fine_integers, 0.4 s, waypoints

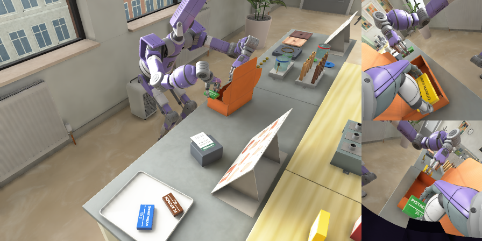R 592 -161 141, -1 0 -100, 0 100 0, 45, tips 15 16 125, 24 76 126, 6 76 125, -10 43 56. L 564 103 135, -1 1 -100, -2 100 1, 80, tips 15 -1 124, 24 -95 126, 6 -95 125, -10 -43 56. Base. Camera 1381 -1116 925, -58 52 -62, 69 73 -3
59166,-16131,14096,68,-31303,-76,4511,1473,1573,12456,2364,7595,12570,605,7573,12484,-983,4285,5592,56407,10318,13495,360,-31337,-98,7985,1533,-51,12442,2382,-9543,12565,582,-9528,12530,-1038,-4274,5564,0,0,0

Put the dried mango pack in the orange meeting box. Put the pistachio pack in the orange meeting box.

60832,-15901,13701,214,-31413,-14,3011,1597,2708,12248,2264,6995,12470,705,7073,12384,-981,4288,5585,60376,5354,9494,132,-31438,-84,6519,1524,-1220,12560,2384,-9031,12680,520,-8942,12527,-1062,-4195,5637,21,8,-1
